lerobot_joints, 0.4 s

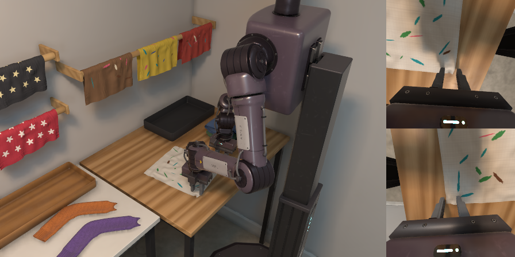R joints 26 36 -82 94 -47 -45 30, 265 -87 828, 0 9 -100, 100 4 0, 28. L joints -24 18 -22 100 -26 -66 -36, 256 125 829, 1 -9 -100, -100 -4 0, 29. Torso joints 944. Base. Camera -287 1061 1822, 44 -72 -54, -84 -53 3
{"right_j1.pos": 25.9, "right_j2.pos": 35.9, "right_j3.pos": -82.1, "right_j4.pos": 94.1, "right_j5.pos": -46.7, "right_j6.pos": -45.3, "right_j7.pos": 30.5, "right_grip.pos": 26, "left_j1.pos": -24.0, "left_j2.pos": 17.6, "left_j3.pos": -21.7, "left_j4.pos": 99.9, "left_j5.pos": -26.4, "left_j6.pos": -65.8, "left_j7.pos": -35.6, "left_grip.pos": 26, "t1.pos": 944.1, "forward.pos": 0.0, "left.pos": 0.0, "turn_left.pos": 0.0}

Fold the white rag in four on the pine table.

{"right_j1.pos": 26.3, "right_j2.pos": 38.1, "right_j3.pos": -78.3, "right_j4.pos": 101.7, "right_j5.pos": -55.8, "right_j6.pos": -47.7, "right_j7.pos": 37.7, "right_grip.pos": 26, "left_j1.pos": -27.7, "left_j2.pos": 14.8, "left_j3.pos": -16.6, "left_j4.pos": 107.9, "left_j5.pos": -32.3, "left_j6.pos": -72.0, "left_j7.pos": -34.5, "left_grip.pos": 26, "t1.pos": 944.1, "forward.pos": 0.0, "left.pos": 0.1, "turn_left.pos": 0.0}
